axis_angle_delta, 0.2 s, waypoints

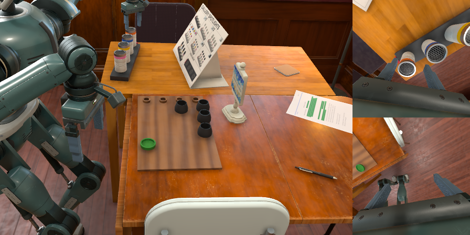R 399 -330 319, 1 0 -100, 0 -100 0, 110. L 159 778 152, -1 1 -100, -59 -81 0, 67. Base. Camera 693 -911 838, -13 80 -58, 98 20 5

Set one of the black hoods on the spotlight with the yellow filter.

right position: 0.0 0.0 0.0
left position: 3.6 -4.2 0.3; rotation: -0.09 -1.00 0.04 0.5
